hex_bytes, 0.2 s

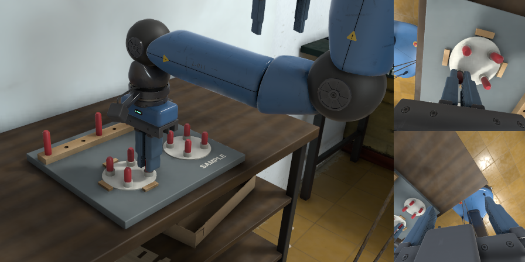R 191 254 1020, 0 100 0, 94 0 34, 94. L -65 444 742, 0 100 0, -77 0 64, 11. Base. Camera 493, 2 45 89, 100 -5 0

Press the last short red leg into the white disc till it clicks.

80080080080080080000080A7FD87E800800800FEB800800800
